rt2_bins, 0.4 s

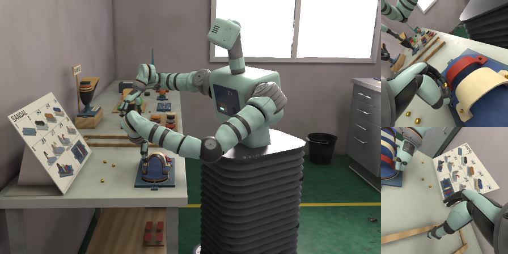R 469 -233 152, 0 0 -100, 95 30 0, 71, tips 13 -3 104, 18 81 105, 3 81 106. L 498 -2 28, -9 4 -99, 46 89 -1, 3, tips 14 -27 90, 15 -48 92, 5 -36 58. Base. Camera 1001 1307 548, -45 -85 -27, -88 47 1

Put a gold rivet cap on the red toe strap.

0 128 128 128 128 128 128 32 128 128 128 128 128 128 128 128 128 128 128 128 128 128 128 233 128 132 129 128 124 129 128 128 128 128 128 128
